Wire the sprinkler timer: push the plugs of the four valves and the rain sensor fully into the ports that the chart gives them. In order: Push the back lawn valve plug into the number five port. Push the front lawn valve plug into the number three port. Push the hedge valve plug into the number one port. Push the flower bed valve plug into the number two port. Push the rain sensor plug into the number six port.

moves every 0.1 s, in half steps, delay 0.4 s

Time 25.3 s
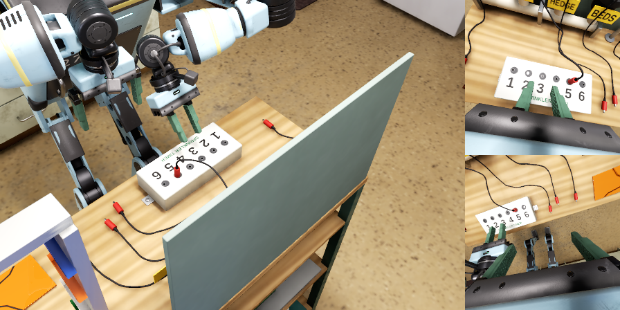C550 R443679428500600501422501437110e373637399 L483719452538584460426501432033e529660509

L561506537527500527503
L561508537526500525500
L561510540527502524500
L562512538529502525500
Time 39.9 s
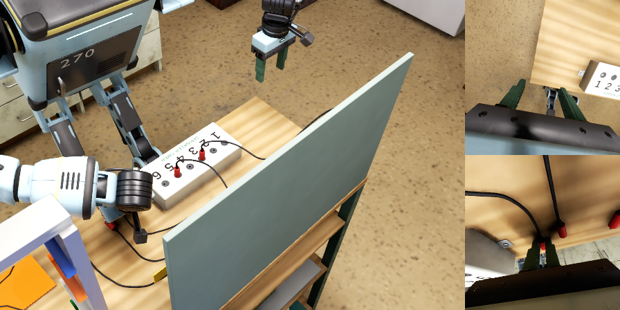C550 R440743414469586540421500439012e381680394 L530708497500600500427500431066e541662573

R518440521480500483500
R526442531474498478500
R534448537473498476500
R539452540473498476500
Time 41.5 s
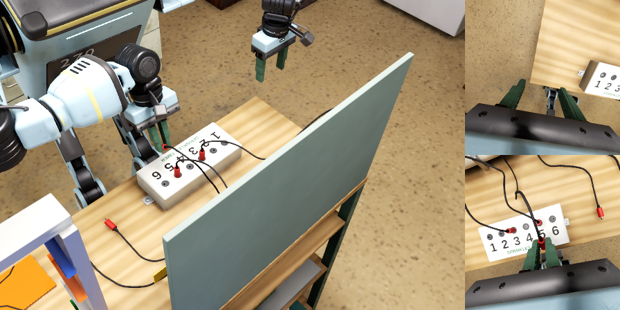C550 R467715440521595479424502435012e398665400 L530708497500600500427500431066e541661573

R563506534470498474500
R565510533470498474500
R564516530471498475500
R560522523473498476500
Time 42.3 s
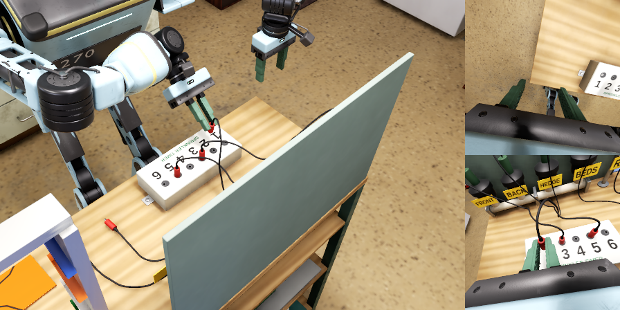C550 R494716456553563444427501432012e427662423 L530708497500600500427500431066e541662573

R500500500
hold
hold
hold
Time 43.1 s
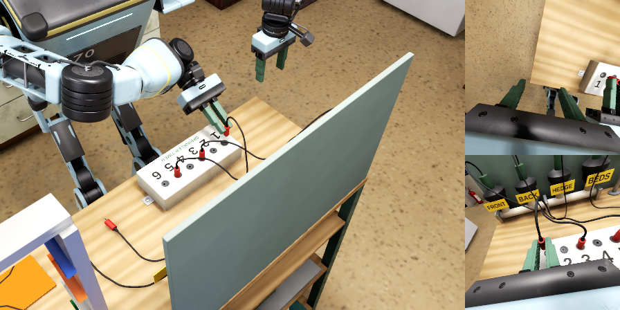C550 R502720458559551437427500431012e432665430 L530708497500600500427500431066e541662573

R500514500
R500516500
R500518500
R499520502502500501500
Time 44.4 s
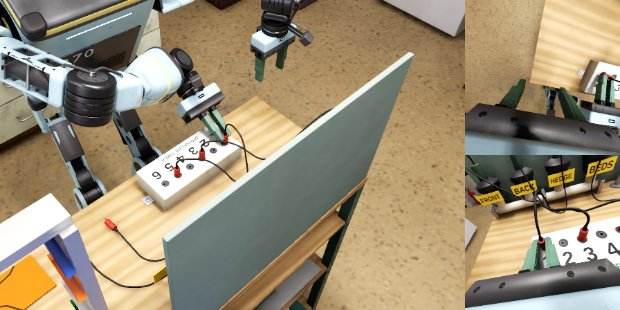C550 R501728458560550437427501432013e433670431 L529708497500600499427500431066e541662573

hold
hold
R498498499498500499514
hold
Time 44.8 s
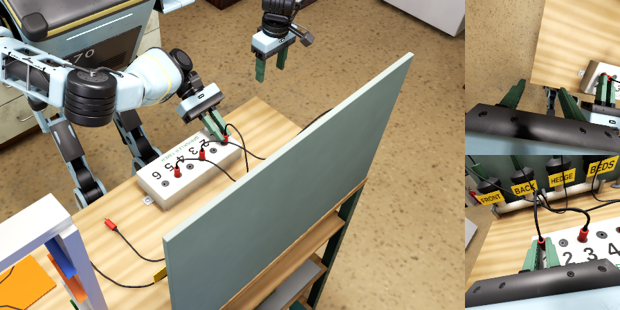C550 R501728458560550438428501431013e433669431 L530708497500600500427500431066e541662573

hold
hold
hold
hold
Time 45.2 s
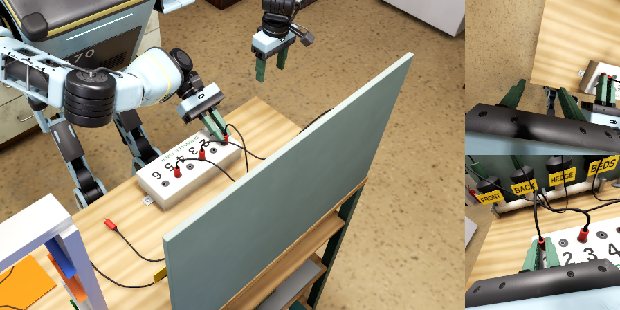C550 R501728458560551438428501431015e433669431 L530708497500600499427500431066e541662573

R500502500
hold
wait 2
R484490510506500508500
R463482515512500513500
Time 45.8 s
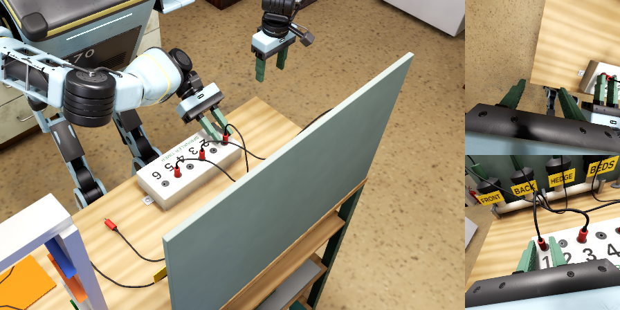C550 R501727458560550438428501431027e433669431 L530708497500600500427500431066e541662573

R445478505518500519500
R434480490524500524500e458490445
R432484478527498527500
R431490469526498528504
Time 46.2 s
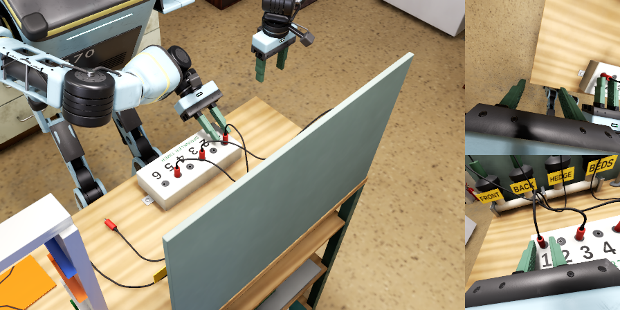C550 R499726459558554440428501431027e432669430 L530708497500600500427500431066e541662573

R434492460526498528500
R438494456526500528505
R440498450526500528500
R441500449527498527503
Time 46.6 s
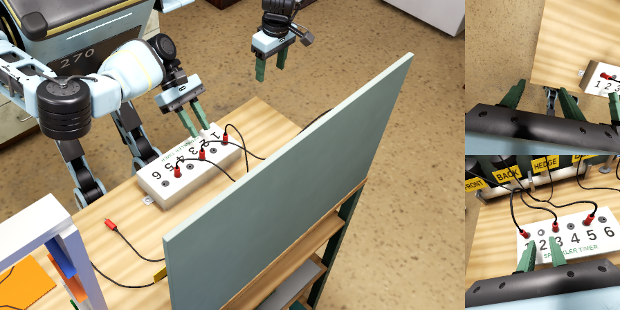C550 R485722457548573451428500430027e424666419 L530708497500600499427500431066e541662573

R444500448527498527500
R445502447526498528504
R448504444526500528500
R449506442526500528503
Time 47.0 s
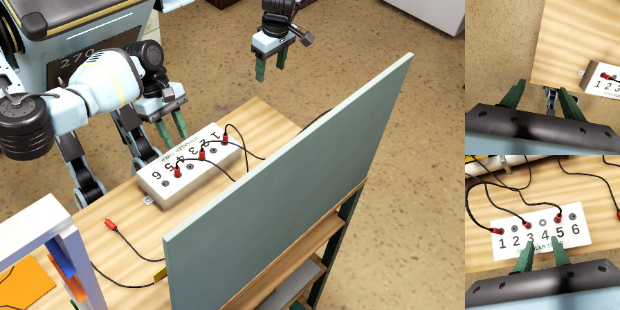C550 R471721447531589468429499429037e408664406 L530708497500600499427500431066e541662573

R451506441526498528500
R451508441526498528500
R454510441526498528500
R456512441524498527500
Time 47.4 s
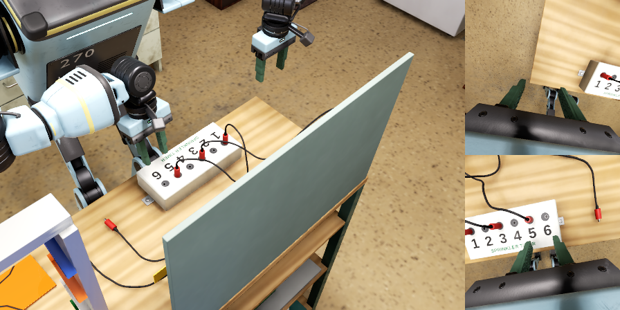C550 R459722435512598488430500428044e392666397 L530708497500600499427500431066e541662573

R458514439526500525500
R458518439526500528503
R461522439526498528500
R465528443524498527500e509508502
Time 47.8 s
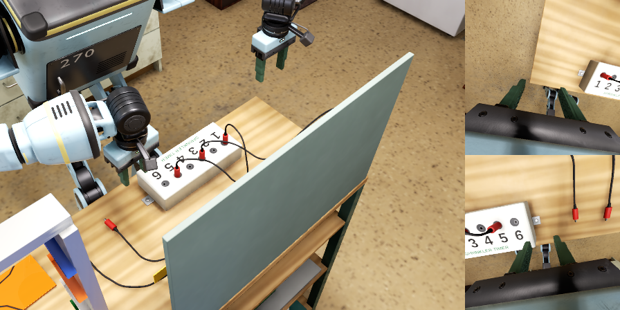C550 R450723424494600505431500427044e381669393 L530708497500600499427500431066e541662573

R474532456520498520500e516498503
R485532471514498515500e517504505
R493520486
R498508496500500503500
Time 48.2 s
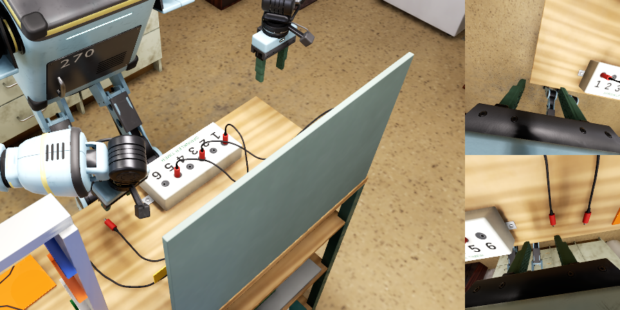C550 R440728409472592527432501427047e378673393 L530708497500600499427500431066e541662573

hold
R500500500
R500502500500500500493
R500516500
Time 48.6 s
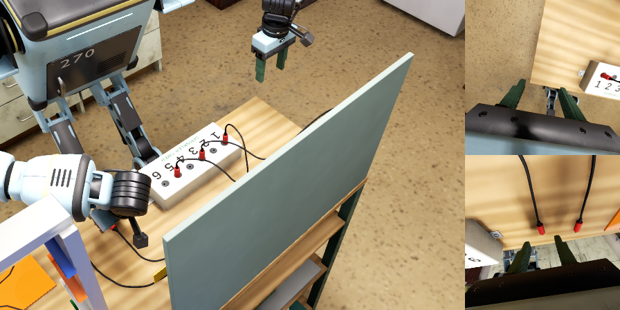C550 R437733403463586535433501426047e381675393 L530708497500600500427500431066e541662573

R501532498500502500484
R501536498
R500534500500500500483
R502524501
R500516500
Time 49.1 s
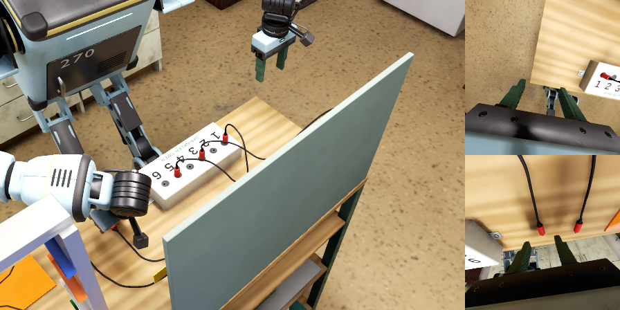C550 R437734403463586534433501426047e381675394 L530708497500600499427500431066e541662573

R500508500
hold
R500500500
hold
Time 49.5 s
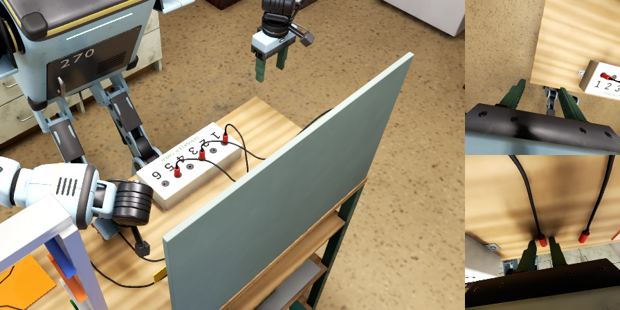C550 R437741403463586535432501426026e382679394 L530708497500600500427500431066e541662573

hold
R500502500500500500474
hold
R500500500
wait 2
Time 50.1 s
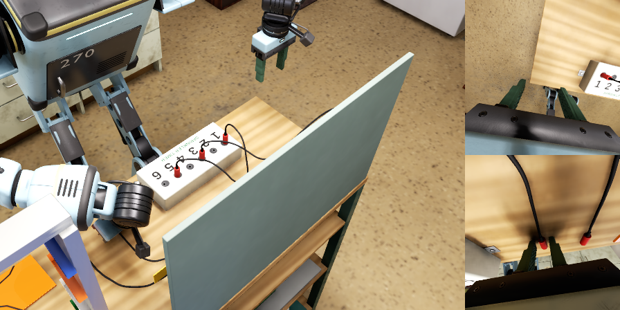C550 R437742403463586535432501427026e382679394 L530708497500600500427500431066e541662573

hold
R502476504497500497500
R506450511491500492500
R514436520483502483500
R520436531479502476500
R525438538476502473500e476452495
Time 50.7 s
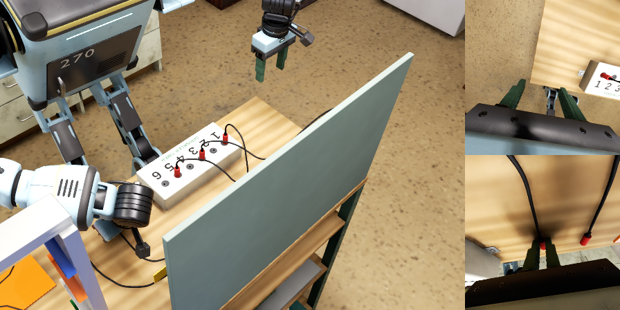C550 R437743403463586535432501426013e382679394 L530708497500600500427500431066e541662573

R530442542473502473500
R534446546473502473500
R539450547474500472500
R542456550476500473500
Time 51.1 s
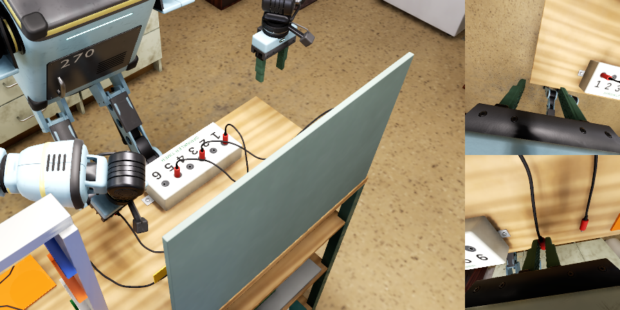C550 R440730407474594524432500427013e377672393 L530708497500600500427500431066e541662573

R545460552474502475500
R547464552473502473500
R549468553474500472500
R552476553474500472500
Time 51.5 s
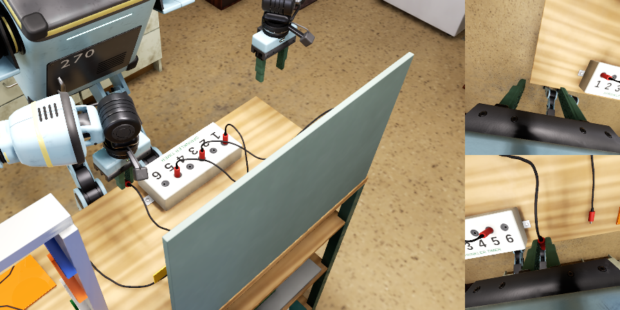C550 R447718417495600504431499428013e376663393 L530708497500600500427500431066e541662573

R555480553474502472500e563468528
R557488553474502472500
R560492553474502472500
R560502550473502473500
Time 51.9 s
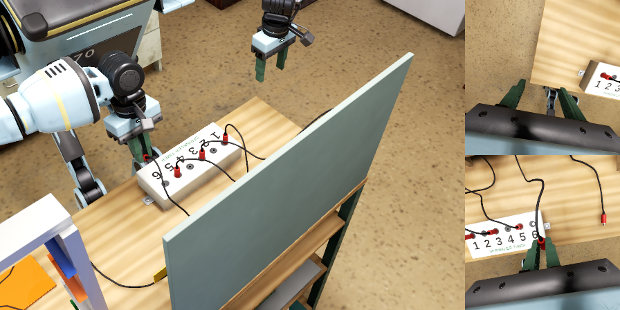C550 R457710429515598484430499429013e384657395 L530708497500600500427500431066e541662573

R563508547473502473500
R564516543473500471500
R563524537474500472500
R561536527473502473500
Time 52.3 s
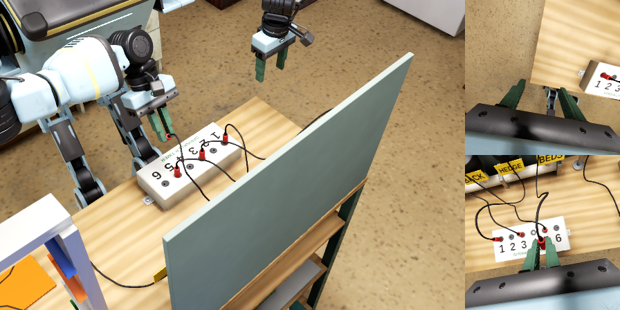C550 R470707440534588465429500430013e400651403 L530708497500600500427500431066e541662573

R558542519473502473500
R544542507479500479500
R530536497486500485500
R514522493492500491500
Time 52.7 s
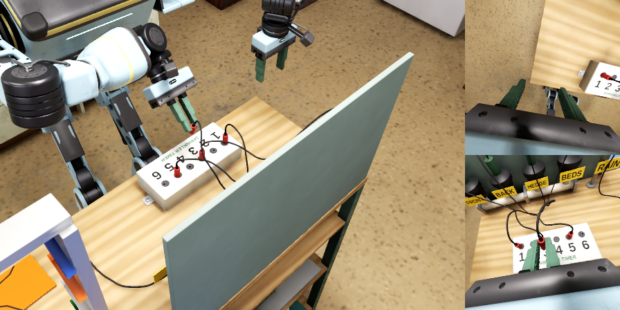C550 R484711450550570449428500431013e417652415 L530708497500600500427500431066e541662573

R503508497
R500502500
hold
hold
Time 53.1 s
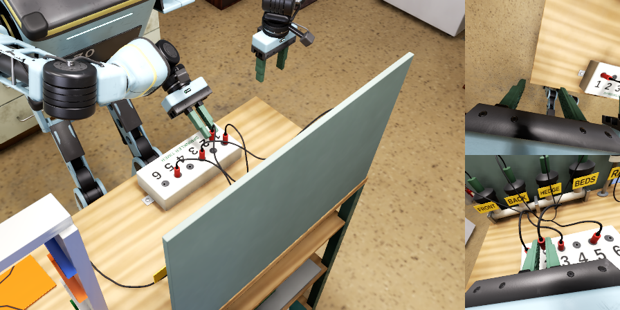C550 R494719452559552438427501431013e427659424 L530708497500600500427500431066e541662573

R500510500
R500518500
R500520500
R500518500
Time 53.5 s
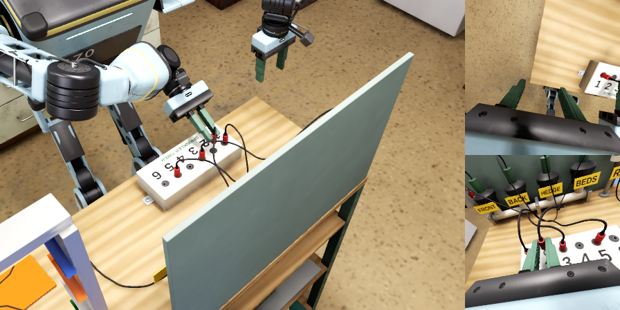C550 R494720452560550437427501431013e428659425 L530708497500600500427500431066e541662573

R498516499
R498516499
R500516500502500501500
R500520500
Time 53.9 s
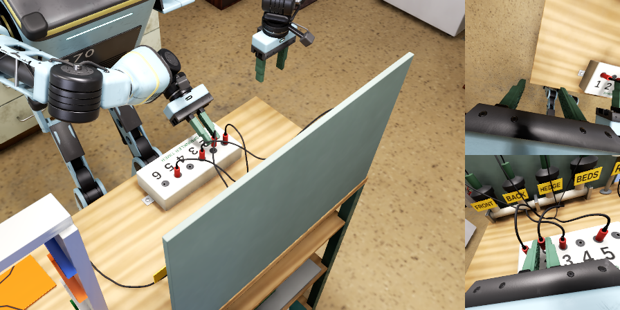C550 R494724452560550438427501431013e428661425 L530708497500600500427500431066e541662573

R500528500503500505500
R500532500505498507500
R500528500
hold
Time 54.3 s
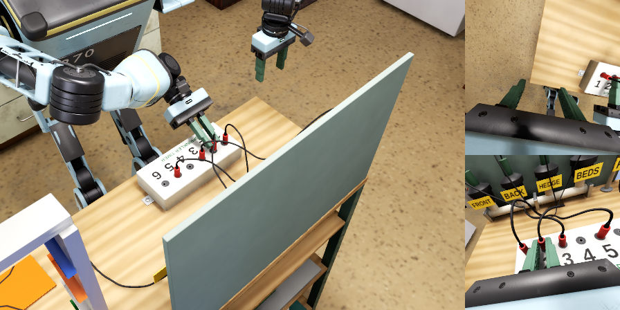C550 R494726451560550437427501432013e429663425 L529708497500600499427500431066e541662573

R500524500506500505500
hold
R500522500
R500514500503498503500
R500506500502498501500
R500500500
R500496500
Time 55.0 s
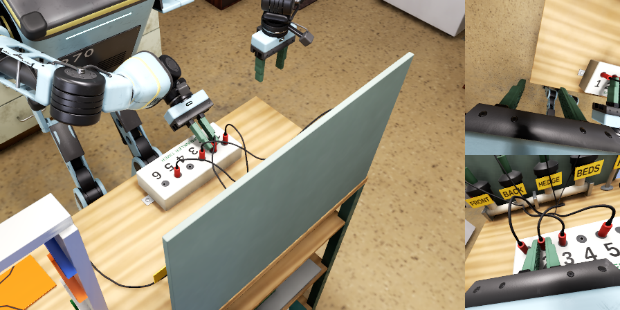C550 R494728451560550437427501432013e429664426 L529708497500600499427500431066e541662573

hold
hold
R500498500498500499514
hold
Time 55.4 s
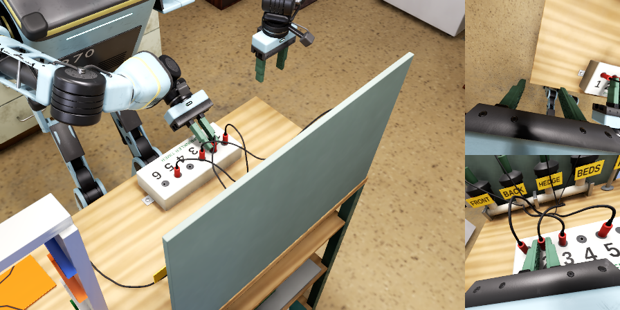C550 R494728451560550438427501431013e429664426 L530708497500600500427500431066e541662573

hold
R500502500
hold
hold
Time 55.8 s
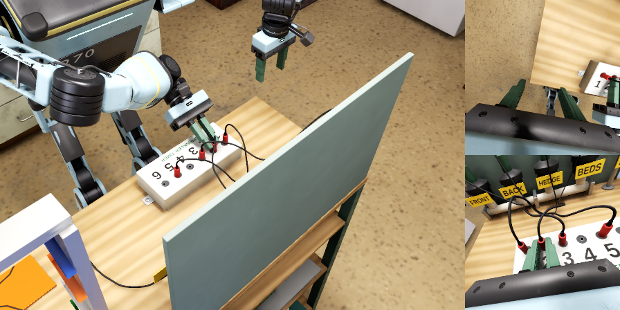C550 R494727451560551438428501431018e429663425 L530708497500600499427500431066e541662573

hold
hold
R484488510506500505500
R464476517514500512500
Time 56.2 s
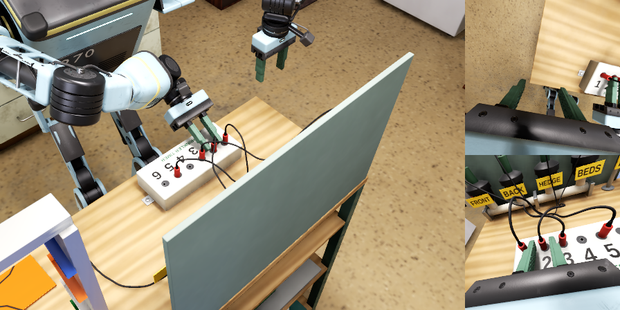C550 R494727451560550438428501431027e429663425 L530708497500600500427500431066e541662573

R442470505518502519500
R430472489523502523500
R426478469526500525500
R428486455529500525504
R431492448529500525500
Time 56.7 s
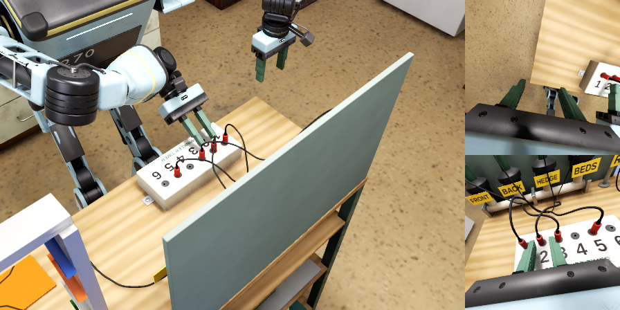C550 R489724454557558441428501431027e427661423 L530708497500600499427500431066e541662573

R432496444527500527503
R435498441526500525500
R438500440526502525504
R439504439526502525500
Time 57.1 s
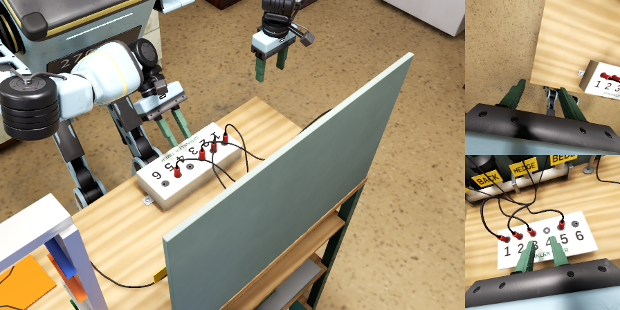C550 R473720446544577455427501431031e413656410 L530708497500600499427500431066e541662573

R441506437526500525504
R441508437527500527500
R441508437529500525503
R443508437527500524500
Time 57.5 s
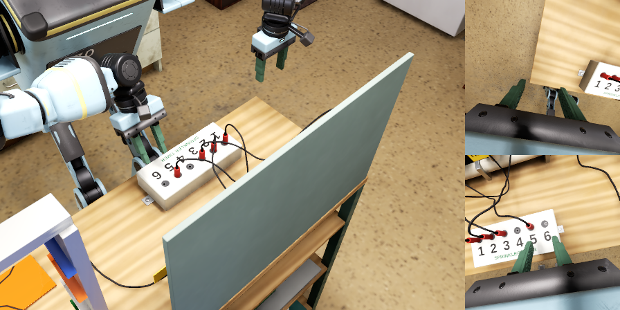C550 R459719433528592471427501432038e391656398 L530708497500600499427500431066e541662573

R443510437526500525500
R442512439524500527500
R442514439526500525500e467510498
R443516437526500525500
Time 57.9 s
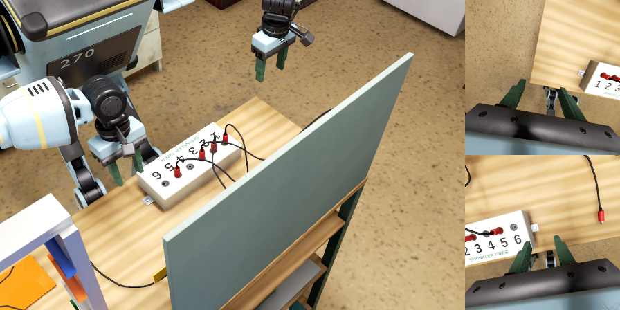C550 R446721420510599492427502432045e372659393 L530708497500600499427500431066e541662573

R443518437526500525500
R444526440526500525500
R447530443526500525500
R460534457520500520500
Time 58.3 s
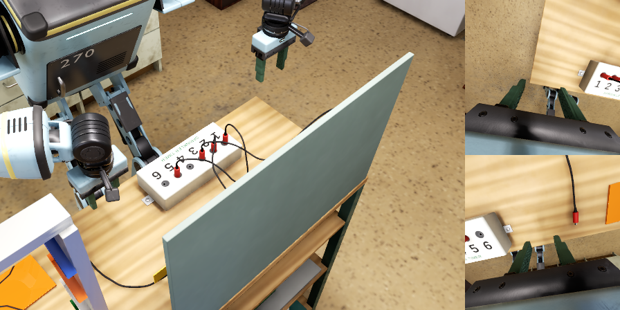C550 R434724406491599512426501432045e363662392 L530708497500600499427500431066e541662573

R476534473512500513500
R486522488506500508500
hold
R500500500
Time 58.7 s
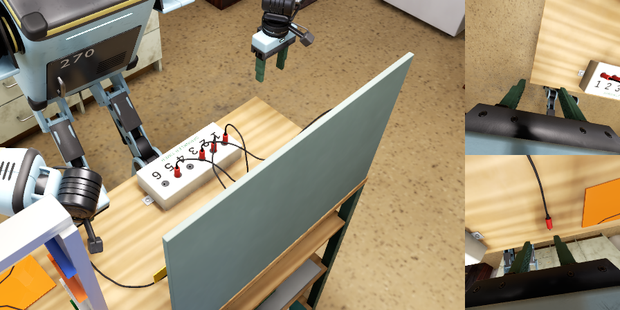C550 R422729393474592531426501433045e361667391 L530708497500600500427500431066e541662573

hold
R501504498498500499495
R501518498
R501532498500502500487
R501536498
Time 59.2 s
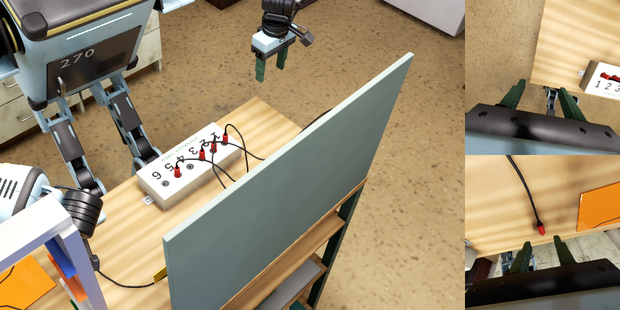C550 R419733391469589535426501433045e363670391 L530708497500600500427500431066e541662573

R500534500500500500496e508508499
R500524500
R500514500
R500508500
